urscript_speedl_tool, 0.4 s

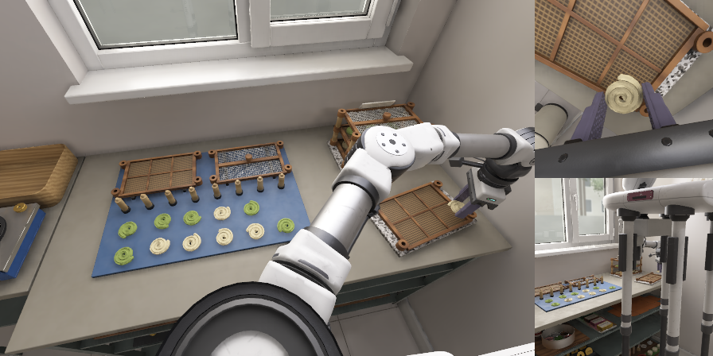R 542 565 365, 0 100 -1, 39 1 92, 45. Base. Head -10 50. Camera 1402, 0 77 64, 100 0 0

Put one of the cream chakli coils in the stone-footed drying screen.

speedl(in_tool([-0.011, 0.004, 0.007, 0.00, 0.00, 0.00]), a=5)
rq_move(154)
set_base([0.000, 0.000, 0.000])
set_head([0.00, 0.00])
